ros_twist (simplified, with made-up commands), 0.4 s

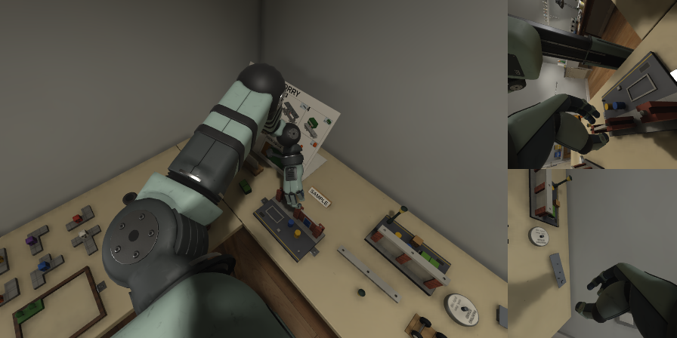R 475 -397 1111, 21 -42 -88, 90 43 1, 15, tips 13 20 105, 13 59 105, 5 36 63, -9 34 55. L 430 236 952, 20 -42 -88, 83 55 -7, 26, tips 12 -20 104, 20 -59 105, 6 -58 105, -8 -34 55. Base. Head 50 53. Camera 103 57 1570, 39 46 -80, 77 -64 0

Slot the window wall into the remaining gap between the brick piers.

right_twist: {linear: {x: 0.000, y: 0.001, z: 0.000}, angular: {x: 0.00, y: 0.00, z: 0.00}}
right_gripper: {position: 0.014}
right_thumb: {thumb_x: 0.000, thumb_y: 0.000, thumb_z: 0.000}
right_index: {index_x: 0.000, index_y: 0.000, index_z: 0.000}
right_middle: {middle_x: 0.000, middle_y: 0.000, middle_z: 0.000}
right_ring: {ring_x: 0.000, ring_y: 0.000, ring_z: 0.000}
left_twist: {linear: {x: 0.005, y: 0.070, z: 0.009}, angular: {x: 0.01, y: -0.01, z: 0.73}}
left_gripper: {position: 0.026}
left_thumb: {thumb_x: 0.000, thumb_y: 0.000, thumb_z: 0.000}
left_index: {index_x: 0.000, index_y: 0.000, index_z: 0.000}
left_middle: {middle_x: 0.000, middle_y: 0.000, middle_z: 0.000}
left_ring: {ring_x: 0.000, ring_y: 0.000, ring_z: 0.000}
cmd_vel: {linear: {x: 0.000, y: 0.000}, angular: {z: 0.000}}
head: {pan: 0.00, tilt: 0.00}
